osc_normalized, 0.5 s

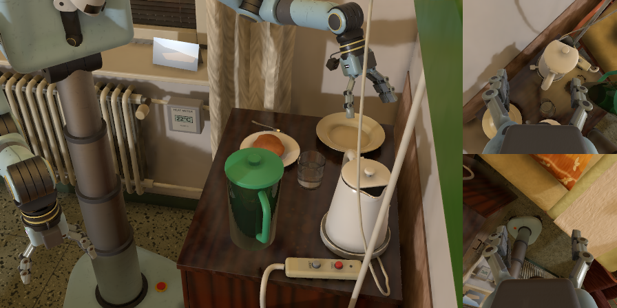R 515 -241 243, 0 0 -100, 0 -100 0, 104. L 551 551 327, 56 -1 -83, -3 -100 -1, 104. Camera 1264 -321 1075, -65 42 -64, 55 83 -1

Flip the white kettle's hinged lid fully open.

[0.000, 0.001, 0.000, 0.000, 0.000, 0.000, -1.00, 0.278, -0.362, -0.152, -0.009, -0.003, -0.067, -1.00]
